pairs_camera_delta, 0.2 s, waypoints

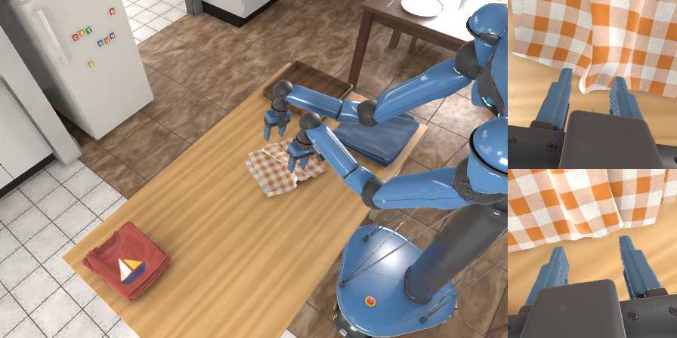R 82 -141 1517, -12 66 74, -88 27 -38, 58. L 163 -9 1409, -12 66 74, 88 -27 39, 43. Base. Camera 1213, -2 -60 -80

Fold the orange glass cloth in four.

R: position x=+5 y=-4 z=+0 rotation rx=+0.5 ry=+0.0 rz=+0.0 grip=-3 | L: position x=+0 y=-3 z=-4 | base forward=+0 left=+0 turn_left=+0.0
